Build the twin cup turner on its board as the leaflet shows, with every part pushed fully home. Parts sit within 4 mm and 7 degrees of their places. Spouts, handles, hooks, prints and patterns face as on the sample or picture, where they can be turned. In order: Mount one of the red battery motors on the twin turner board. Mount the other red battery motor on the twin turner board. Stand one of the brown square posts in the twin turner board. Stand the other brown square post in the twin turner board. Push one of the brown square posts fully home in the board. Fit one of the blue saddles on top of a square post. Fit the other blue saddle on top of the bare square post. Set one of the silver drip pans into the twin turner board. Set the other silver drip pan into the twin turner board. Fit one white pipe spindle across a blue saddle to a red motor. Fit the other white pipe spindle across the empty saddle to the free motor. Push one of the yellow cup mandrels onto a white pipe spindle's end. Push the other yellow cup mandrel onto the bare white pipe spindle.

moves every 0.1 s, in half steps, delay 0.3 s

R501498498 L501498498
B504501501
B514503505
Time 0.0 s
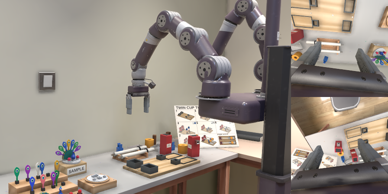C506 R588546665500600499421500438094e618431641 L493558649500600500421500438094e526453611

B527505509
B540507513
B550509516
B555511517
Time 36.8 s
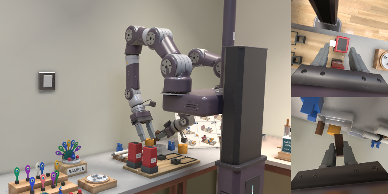C506 R526602720439552560456541420023e543508699 L507585623534587465428500430053e491466639

R502498400476428481500
R507498401476426479500
R508500405478426480500
R512502410480424480500
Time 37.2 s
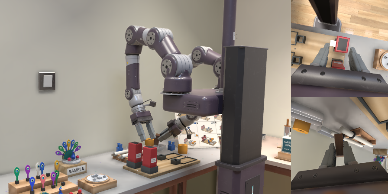C506 R524602697425565509512528405023e552499709 L507585624534587465428500430053e491466639

R515504418485422481500
R513512439490434484500
R510518462494454489500
R506512480497476494500
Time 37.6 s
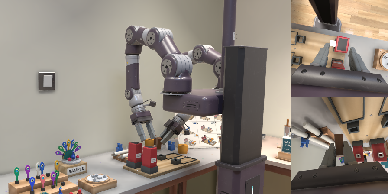C506 R525602679439572467557510418023e550494709 L507585624534587465428500430053e491466639

hold
hold
hold
R501504504497500503500
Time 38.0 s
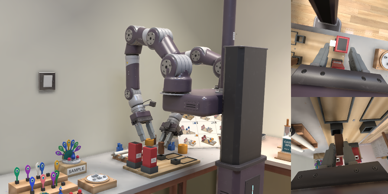C506 R527605669461574444582500443023e545494706 L507585623534587465428500430053e491466639

R503510509496500504500
R501514507
R500514503
R501516499
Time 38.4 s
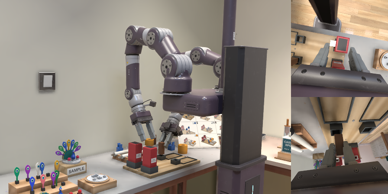C506 R527605669461573444583500444023e545495706 L507585623534587465428500430053e491466639

R500518497
R500524497500502500500
R500532497
R499532496
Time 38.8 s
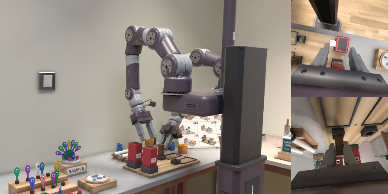C506 R527608671460571442583501444023e546498708 L507585624534587465428500430053e491466639

R497534494
R496532493
R497530491
hold
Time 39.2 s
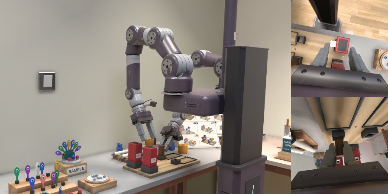C506 R527610671458568441582501443023e547502709 L508585623534588465428500430053e491466640

R496526493
hold
hold
R499526493
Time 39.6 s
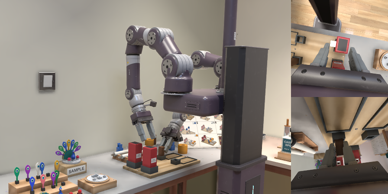C506 R527611671458569441582501442023e547503709 L508585623534588465428500430053e491466640

R499530493
hold
hold
R500516497503498497500
R501502499500500500512
